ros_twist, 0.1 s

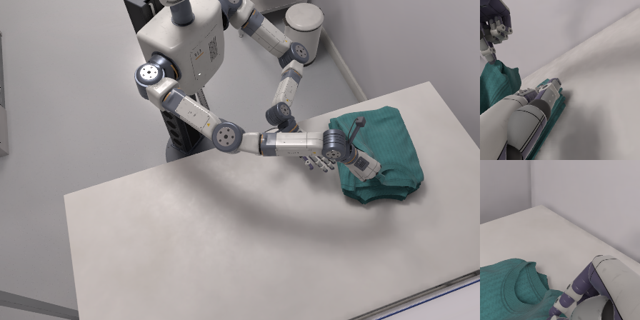R 820 -31 190, 8 49 -87, 99 -16 0, 0, tips 16 37 126, 17 50 125, 6 45 63, -10 43 56, -22 41 51. L 617 -59 48, 34 -5 -94, -93 12 -34, 29, tips 55 -104 74, 26 -142 100, 4 -153 102, -18 -145 98, -40 -123 85. Base. Camera 810 -722 1333, -29 37 -89, 83 56 -4

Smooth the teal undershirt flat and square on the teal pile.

right_twist: {linear: {x: 0.000, y: 0.000, z: 0.000}, angular: {x: 0.00, y: 0.00, z: 0.00}}
right_gripper: {position: 0.000}
right_thumb: {thumb_x: 0.000, thumb_y: 0.000, thumb_z: 0.000}
right_index: {index_x: 0.000, index_y: 0.000, index_z: 0.000}
right_middle: {middle_x: 0.000, middle_y: 0.000, middle_z: 0.000}
right_ring: {ring_x: 0.000, ring_y: 0.000, ring_z: 0.000}
right_little: {little_x: 0.000, little_y: 0.000, little_z: 0.000}
left_twist: {linear: {x: 0.026, y: -0.001, z: -0.003}, angular: {x: 0.00, y: 0.00, z: 0.00}}
left_gripper: {position: 0.029}
left_thumb: {thumb_x: 0.000, thumb_y: 0.000, thumb_z: 0.000}
left_index: {index_x: 0.000, index_y: 0.000, index_z: 0.000}
left_middle: {middle_x: 0.000, middle_y: 0.000, middle_z: 0.000}
left_ring: {ring_x: 0.000, ring_y: 0.000, ring_z: 0.000}
left_little: {little_x: 0.000, little_y: 0.000, little_z: 0.000}
cmd_vel: {linear: {x: 0.000, y: 0.000}, angular: {z: 0.00}}
